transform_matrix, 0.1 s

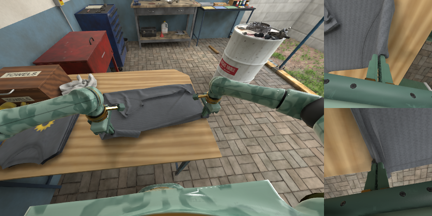R 484 -286 840, -1 1 -100, 100 7 -1, 2. L 392 211 899, -1 1 -100, -100 -7 1, 4. Base. Head -5 52. Camera 143 -7 1361, 61 -5 -79, -9 -100 0
right matrix: -0.066 0.998 -0.007 0.484 0.998 0.066 0.014 -0.286 0.015 -0.006 -1.000 0.840; gripper: 0.002
left matrix: 0.073 -0.997 -0.008 0.392 -0.997 -0.073 0.006 0.211 -0.007 0.008 -1.000 0.899; gripper: 0.004
base: 0.000 0.000 0.000
head: -0.089 0.908

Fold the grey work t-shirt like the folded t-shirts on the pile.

right matrix: -0.066 0.998 -0.025 0.493 0.998 0.066 0.012 -0.285 0.014 -0.024 -1.000 0.848
left matrix: 0.074 -0.997 -0.007 0.416 -0.997 -0.074 0.009 0.212 -0.009 0.007 -1.000 0.927; gripper: 0.002
